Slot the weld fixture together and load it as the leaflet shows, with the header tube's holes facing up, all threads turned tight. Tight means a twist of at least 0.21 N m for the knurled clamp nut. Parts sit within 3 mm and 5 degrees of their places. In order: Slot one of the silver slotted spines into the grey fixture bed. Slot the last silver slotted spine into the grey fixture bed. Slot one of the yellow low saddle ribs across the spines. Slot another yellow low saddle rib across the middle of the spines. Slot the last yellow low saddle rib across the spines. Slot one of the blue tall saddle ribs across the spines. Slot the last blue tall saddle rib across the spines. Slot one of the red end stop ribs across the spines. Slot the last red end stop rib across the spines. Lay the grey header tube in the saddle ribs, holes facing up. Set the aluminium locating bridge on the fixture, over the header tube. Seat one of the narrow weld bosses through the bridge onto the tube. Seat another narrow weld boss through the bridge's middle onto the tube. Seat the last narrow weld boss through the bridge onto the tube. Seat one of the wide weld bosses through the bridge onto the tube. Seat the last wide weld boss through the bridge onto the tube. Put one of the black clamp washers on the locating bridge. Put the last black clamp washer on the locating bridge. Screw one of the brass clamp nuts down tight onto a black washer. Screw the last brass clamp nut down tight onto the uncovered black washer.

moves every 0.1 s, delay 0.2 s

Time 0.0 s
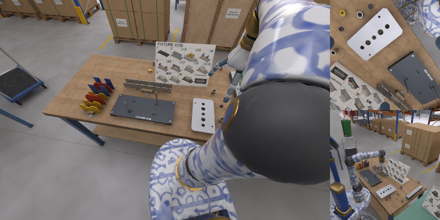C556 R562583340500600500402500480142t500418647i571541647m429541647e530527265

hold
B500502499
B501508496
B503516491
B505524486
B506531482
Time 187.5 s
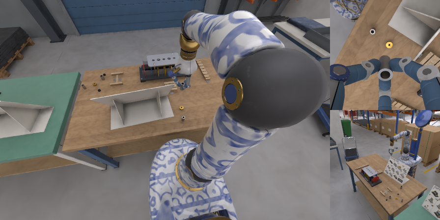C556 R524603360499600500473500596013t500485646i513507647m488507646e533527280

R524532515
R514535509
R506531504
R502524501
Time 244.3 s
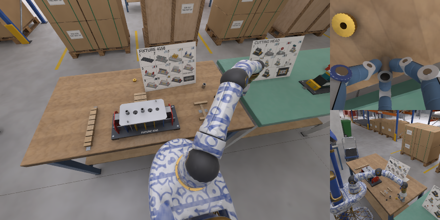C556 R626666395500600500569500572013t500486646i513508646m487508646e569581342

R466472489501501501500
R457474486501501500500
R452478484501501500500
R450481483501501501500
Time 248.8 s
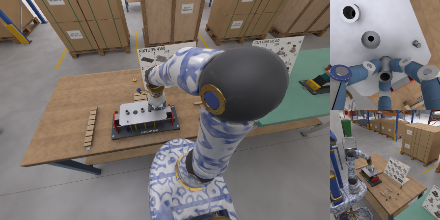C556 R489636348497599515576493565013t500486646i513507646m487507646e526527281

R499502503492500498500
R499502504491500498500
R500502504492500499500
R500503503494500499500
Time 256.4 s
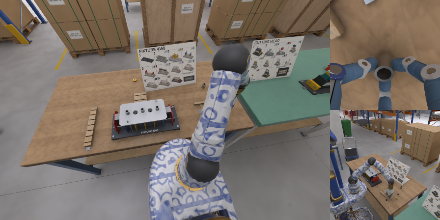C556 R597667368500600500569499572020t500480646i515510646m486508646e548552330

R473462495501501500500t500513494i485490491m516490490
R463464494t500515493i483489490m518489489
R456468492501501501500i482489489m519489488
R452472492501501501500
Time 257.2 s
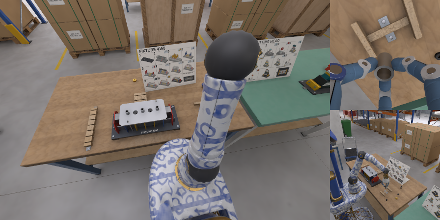C556 R571641364500600504570497571020t500480646i516509646m487508646e533534305

R446484491501501501500
R446486490502501501500
R447487490
R447488490501501501500
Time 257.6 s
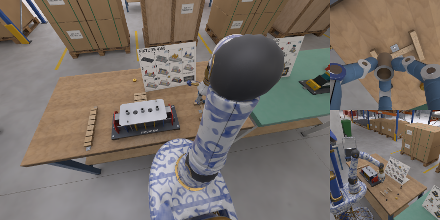C556 R550634360500600506571496570020t500480646i516509646m487508646e531528289

R446489491501501501500t500516492i483488489m517488489
R446489491502501501500
R446489491502501501500
R446490491502501502500
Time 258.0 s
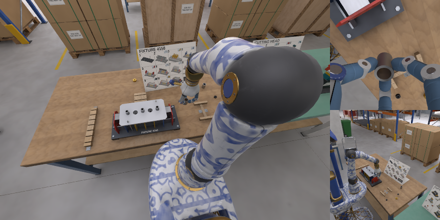C556 R527629355500600509573494569020t500480646i516509646m487508646e533527279

R445492491
R445492490501501501500
R445493490502501501500
R446494491502501502500
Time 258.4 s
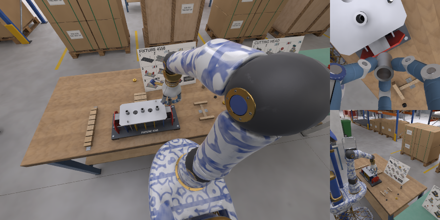C556 R505625351499599512574493567020t500480646i516509646m487507646e533527277

R445496491502501502500
R445498490
R448502490502501501500
R452506492
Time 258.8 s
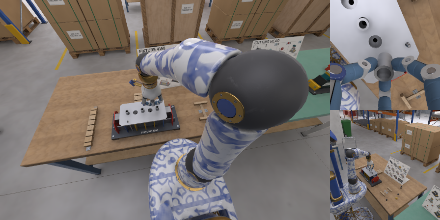C556 R482623347498599515575492566020t500480646i516509646m487507646e527527279

R462512494
R474517496501500501500
R487519498
R495518499e490503502
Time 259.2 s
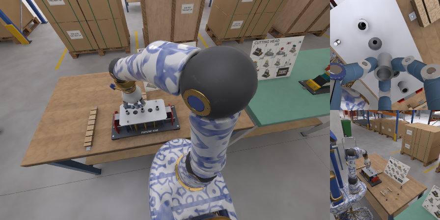C556 R462625343498599516576491565020t500480646i516509645m487507646e518529284

R499512500
Ri484487490
hold
R501499500
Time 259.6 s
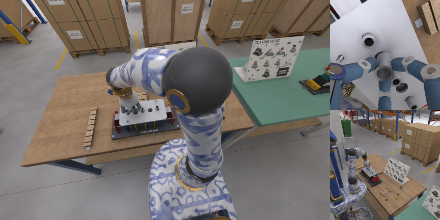C556 R458632342498599517576490565020t500480646i516509645m487507646e513530285

hold
hold
R501499500
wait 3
R501502500499500501500
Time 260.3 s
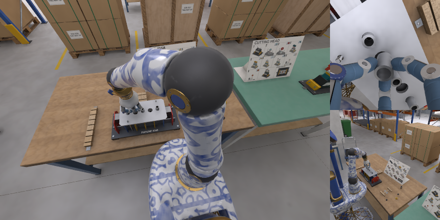C556 R459632343498598517576491565020t500480646i516509646m487507646e513530285

R502506500498500502500
R503508500
R501506500
R501503499
hold
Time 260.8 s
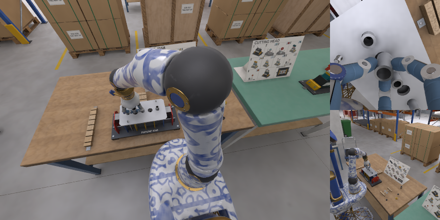C556 R459634342496599515576493565020t500480646i516509646m487507646e513530286

R500501498
R500501498
R500501498
Rm516488490
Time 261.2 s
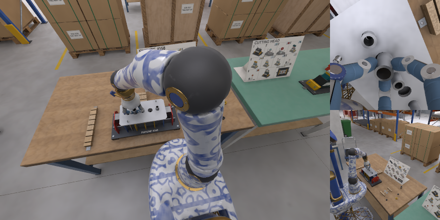C556 R459635342496599515576493565020t500480646i516508646m487507646e513530286

R500500499498500500500
R500501500495500499500
R500502502493500499500
R500502503491500499500
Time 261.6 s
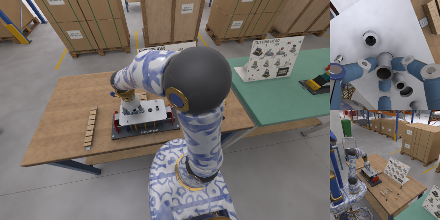C556 R459636342496599515576494565020t500480646i516508646m487507646e513530286

R500502503491500499500
R499503504493500499500
R499503503495500499500
R500504502497500499500
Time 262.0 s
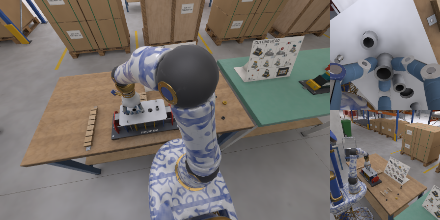C556 R459637342498600503576500565020t500480646i516508646m487507646e510532291

R500504501
R501505500
R501504500
hold
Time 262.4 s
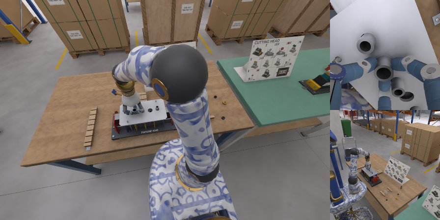C556 R459638343499600498576502565020t500480646i516508646m487507646e507534293

hold
R500501500t500509496i492493496m508494496
R500500500t500500501i499500500m501500500
R500499500t500499500i501500500m499500500
R500499500t500499500i501501500m499501500
R500497500t500498499i502501499m499501499
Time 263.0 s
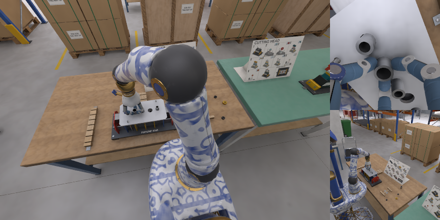C556 R459639343499600498576502565021t500479646i516509646m486507646e507534294

R500494500t500498499m498501499
R500487500t500492500i507504500m489506500
R501481500t500492500i508505501m489507500
R506477504t500495500
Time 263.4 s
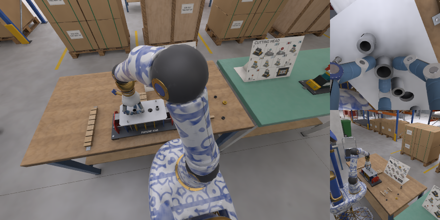C556 R459638343499600498576502565026t500476646i518510645m484509646e508533293

R512477508m496503500
R523482516
R532486522499499500500
R540492528
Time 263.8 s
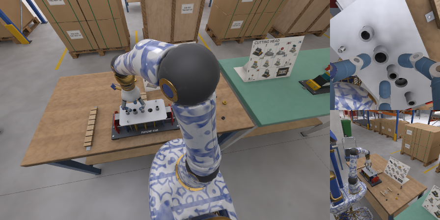C556 R462629345499600499576502565044t500469646i526515646m474515646e512532291

R544496530500499499500
R546500531
R546502531501499500500
R546504531500499500500
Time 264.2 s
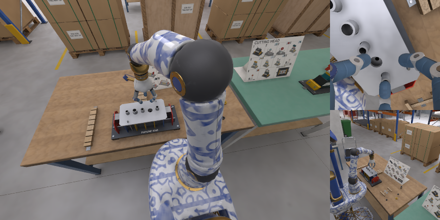C556 R477625356499600498575502566045t500469646i526515646m473515646e516531293

R546505531500499499500
R545506531501499499500
R545507531501499499500
R545507531501499500500
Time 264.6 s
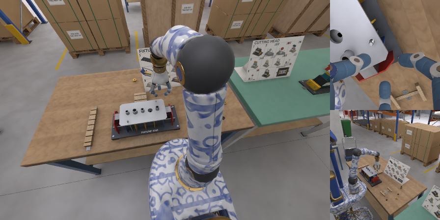C556 R496626369499600498574502567045t500469646i526515646m473515646e518532299

R546508531501499500500
R546509531501499499500
R545509531501499499500
R545509531
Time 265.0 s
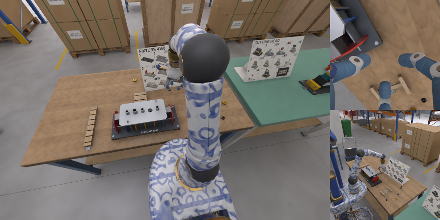C556 R515629382499600498573502568045t500469646i526515646m473515646e521536308

R545510530501499500500
R545511530
R545512530501499499500
R544512531501498499500
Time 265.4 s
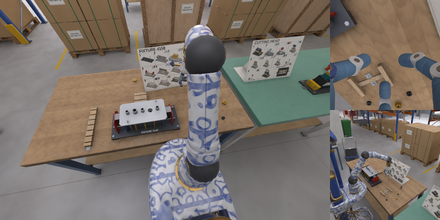C556 R534633395499600499572502569045t500469646i526515646m473515646e525543321

R544513530
R544515530
R543517530501499500500
R541520529
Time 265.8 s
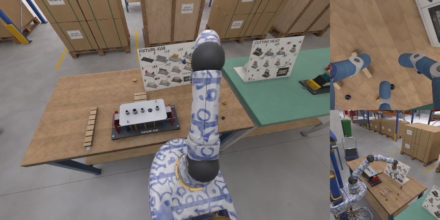C556 R552638408500600499570501571045t500469646i526515646m473515646e533554333

R539523527
R531526522501499499500
R522528516
R512525509
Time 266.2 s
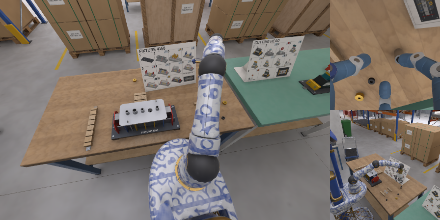C556 R569647420500600498570501572045t500469646i526515646m473515646e545571345

R504520504
R500512501501500500500
hold
hold
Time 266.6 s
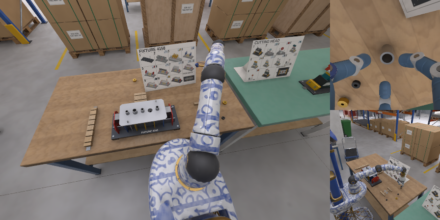C556 R576657425500600499569501572045t500469646i526515646m473515646e550583349

R500499500
R500500500
R501505500
R502512501
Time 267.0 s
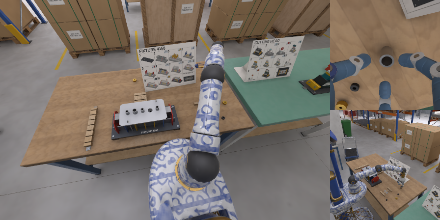C556 R576658425500600499569500572045t500469646i526515646m473515646e550583349

R503518502501500500500
R502520501
R501517500
R500512500
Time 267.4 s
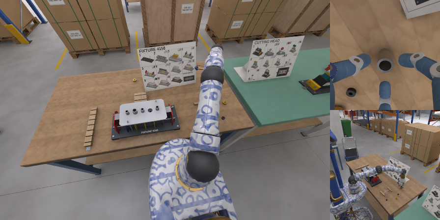C556 R577664425500600500569500572045t500469646i526515646m473515646e550585350

R500507500
hold
hold
hold
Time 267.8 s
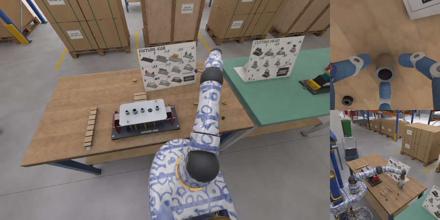C556 R577668425500600500569500572045t500469646i526515646m473515646e550587351

Rt500504500i496498500m503498500
hold
Rt500504500i496498500m503498500
Rt500504500i496498500m503498500
Rt500504500i496498500m503498500
Rt500504500i496498500m503498500
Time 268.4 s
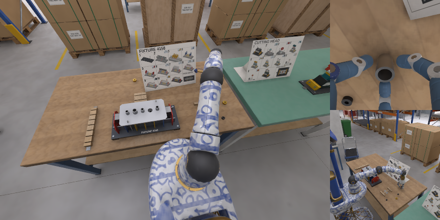C556 R577668426500600500569500572038t500473646i523513646m476514646e550587351

Rt500504500i496498500m503498500
Rt500504500i496498500m503498500
Rt500504500i496498500m503498500
Rt500504500i498499500m504498500
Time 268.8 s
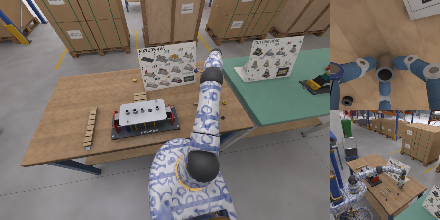C556 R577668426500600500569500572028t500478646i518511646m479512646e550587351

Rt500499500i501500500
Rt500502499i496497498m503499499
Rt500508496i488493494m509495495
Rt500512495i484491492m513492493
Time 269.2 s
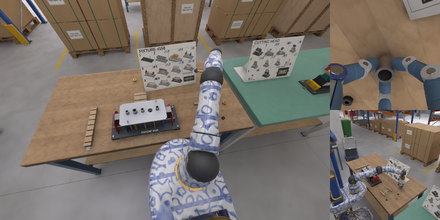C556 R577668426500600500569500572024t500481647i517510647m482510647e550587351

R500495500
R500486500i486492493
R495477496i487492493
R488471490
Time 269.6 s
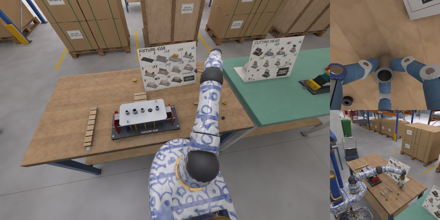C556 R577668425500600500569500572020t500482646i515509646m483509646e550587350

R479469483501501500500t500512494i485491491m514492492
R472469477t500514494i483490490m516491491
R466471472501501501500t500515493i481489489m518489490
R463474470501501501500
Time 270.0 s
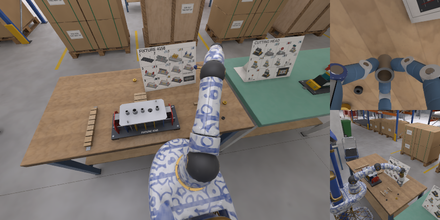C556 R572657422500600501570499572020t500482646i515509646m483509646e546575346

R462476469501501501500
R461478469501501500500
R461480469501501500500
R460481468501501501500
